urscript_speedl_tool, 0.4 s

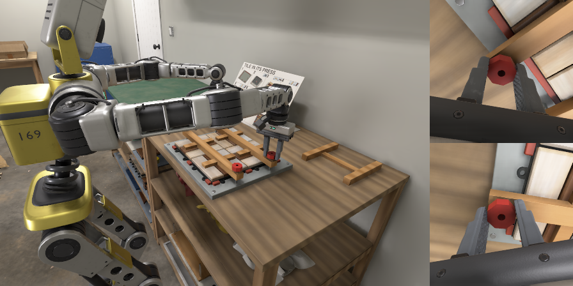R 202 430 746, 0 100 0, -81 0 58, 33. L 14 430 1049, 0 100 0, -31 0 -95, 31. Base. Camera 1364, 1 46 89, 100 -2 0

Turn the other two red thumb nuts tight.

speedl(in_tool([0.000, -0.001, 0.001, 0.01, -0.01, 1.96]), a=5) # right
rq_move(204) # right
speedl(in_tool([0.001, 0.002, 0.000, 0.00, -0.02, 2.02]), a=5) # left
rq_move(205) # left
set_base([0.000, 0.000, 0.000])
